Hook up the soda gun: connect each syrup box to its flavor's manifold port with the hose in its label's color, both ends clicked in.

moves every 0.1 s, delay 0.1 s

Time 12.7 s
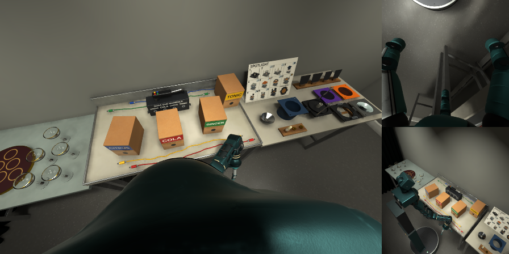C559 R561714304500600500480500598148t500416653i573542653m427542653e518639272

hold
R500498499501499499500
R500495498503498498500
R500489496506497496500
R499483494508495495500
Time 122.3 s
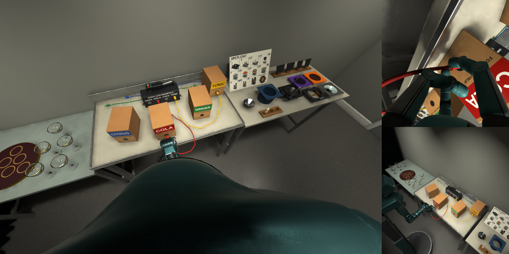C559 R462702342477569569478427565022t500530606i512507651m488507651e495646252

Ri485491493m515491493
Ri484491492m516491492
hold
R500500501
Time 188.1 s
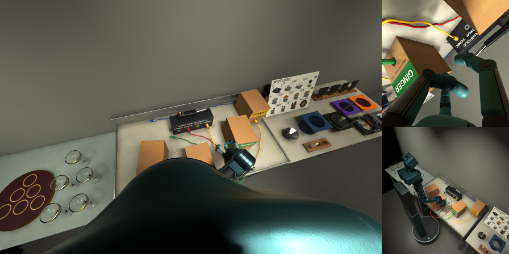C559 R544667319487564576468425558040t500530606i524514653m476514653e502646249

R452492522503495500500
R452495522502495500500
R452497522501496500500
R452500523500496501500
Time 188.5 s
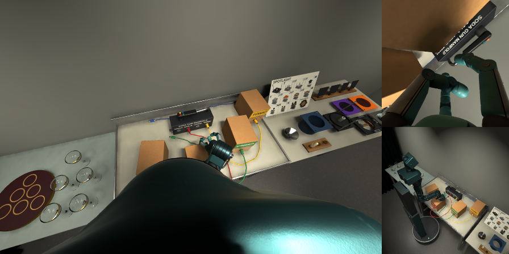C559 R523664329482562576463424553040t500530606i524514653m476514653e497646245

R452503524499495502500
R453506525498494502500
R455511526496494501500
R456515526495493501500
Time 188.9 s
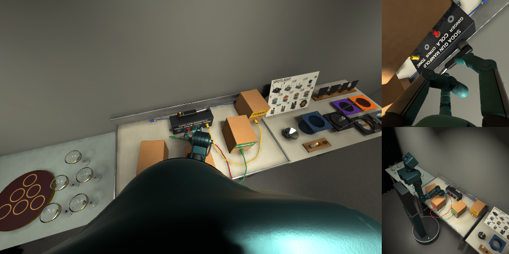C559 R502666339476564574461425553040t500530606i524514653m476514653e498646248

R458520524493492501500
R461527521490491500500
R467535514488490499500
R473540506487489499500
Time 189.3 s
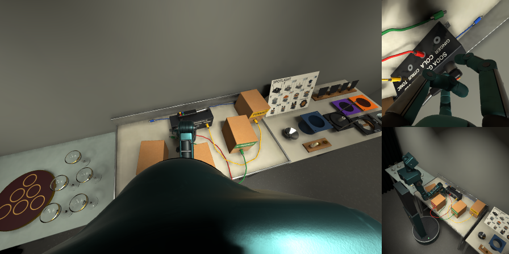C559 R483676349468572562454431557040t500530606i524514653m476514653e497645260

R482539498488491499500
R489534494490493498500
R495522494492495498500
R498511496495497499500
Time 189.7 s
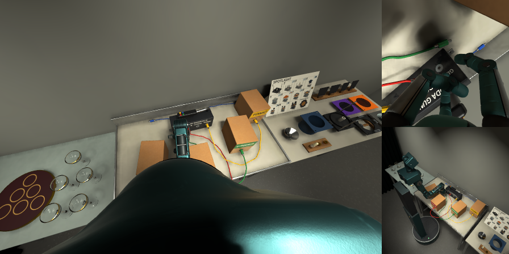C559 R476693347463583543445444561040t500530606i524514653m476514653e495643268

hold
R500501500499500500500
R500500500
hold
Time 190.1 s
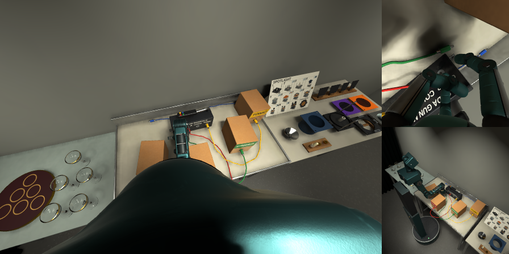C559 R476694347463584541444445562040t500530606i524514653m476514653e494643269

R500501500
R498505501501501500500
R494511504502501501500
R490520506503502502500
R487527509503504503500
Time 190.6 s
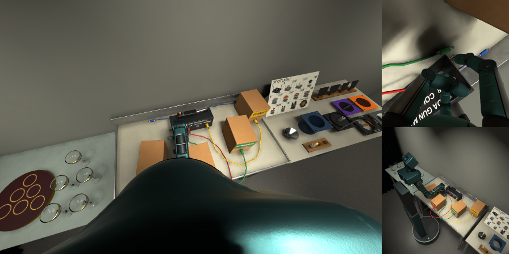C559 R475697348463583542445444562040t500530606i524514653m476514653e494643269

R490529507502503502500
R494526505501501501500
R498520502501499500500
R500513500500496500500
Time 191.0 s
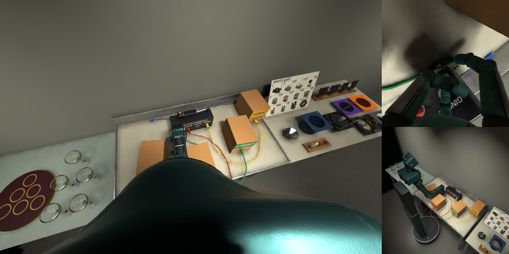C559 R470709351462580546449441562040t500530606i524514653m476514653e493642271

R500506498499492499500
R501502497498489498500
R501500496497487497500
R501500495497486497500i499500500
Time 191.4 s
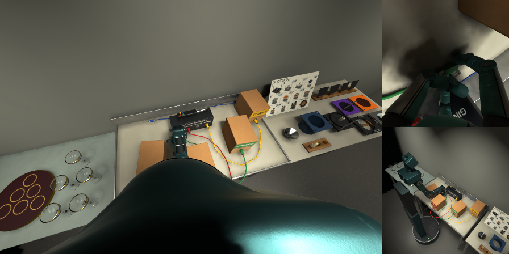C559 R470712351459581541442442557040t500530606i524514653m476514653e493642273

R500500496498486497500
R501500496498486497500i498499500
R500500496498487497500
R500500497498488497500
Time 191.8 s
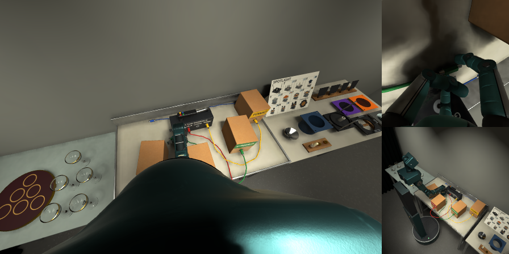C559 R470712348454585527427447543040t500530606i523514652m476514653e493641276

R500500498499491497500
R500501498499494498500i501500500
Ri502501500
R500501499500499499500i503502500
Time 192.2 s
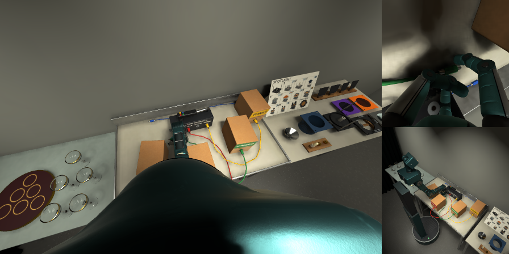C559 R470712347454586521421450535039t500530606i522513652m476514653e492640278

Ri504502500
Rm502499499
Ri493496501m500500499
Ri487492499m503498500
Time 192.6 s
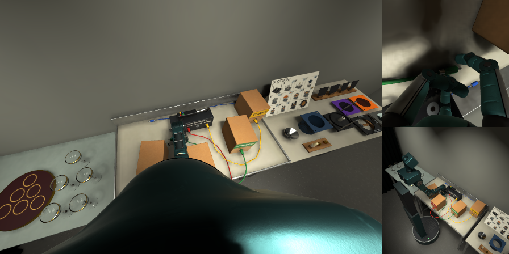C559 R470712347455587520420450534042t500530606i526515652m476514652e492640278

Ri490494499m510494501
R501502501i490494501
Ri484490494
Ri482490492
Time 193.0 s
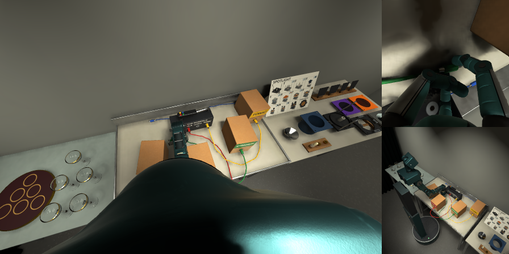C559 R470711347454587520420450534032t500530606i518510653m481511654e492640278

Ri481489489m503498500
Ri487493493m503498500
Rm503497500
Ri490495494m504496499
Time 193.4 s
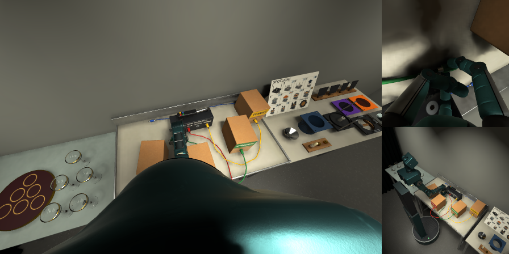C559 R470711347454587520420450534025t500530606i511506651m482510654e492640278

Ri490495495m504495499
Ri490495495m503494499
Ri490496495m503493499
R500503501i490496495m502493499
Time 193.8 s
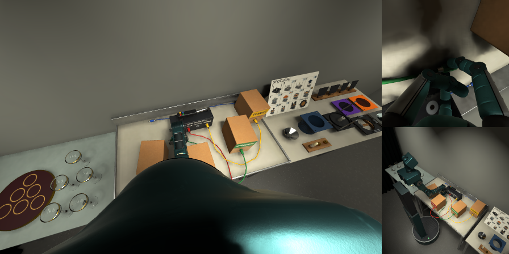C559 R470711347454586521420450534026t500530606i511506651m482510654e492640278

R496501501i490497495m502492498
R491499502i491497496m502491498
R482499502499498500500i491498496m502490498
R477499501500496500500i492499497m503489498
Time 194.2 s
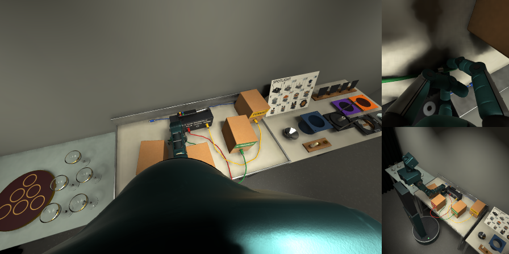C559 R466711347454587519420450534026t500530606i511506651m482511655e491640278

R478500501500494500500i493500497m503488497
R482501502500492500500i493501498m503487497
R487502503500493501500i493501498m502487497
R491502502500495501500i493502498m501487497
